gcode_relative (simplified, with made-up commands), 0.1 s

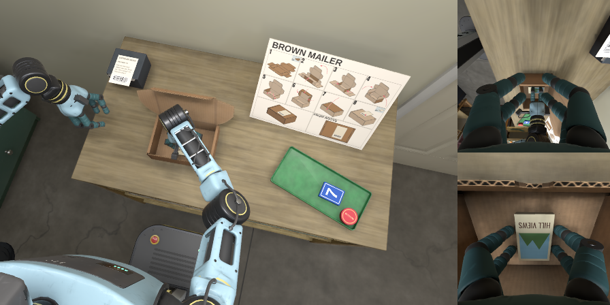R 515 -27 840, 0 0 -100, -6 100 0, 60, tips 19 -37 130, 19 38 131, -19 38 131, -19 -38 131. L 488 211 1016, 1 -31 -95, 100 4 0, 25, tips 19 20 131, 19 -21 131, -19 -21 131, -19 21 131. Base. Camera 238 -248 1840, 27 6 -96, 22 -97 0

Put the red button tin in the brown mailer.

T1 G91 G1 X-0.6 Y-0.3 Z15.3 A0.0 B0.0 C0.0 S60.3
T2 G91 G1 X0.0 Y0.0 Z0.0 A0.0 B0.0 C0.0 S24.7
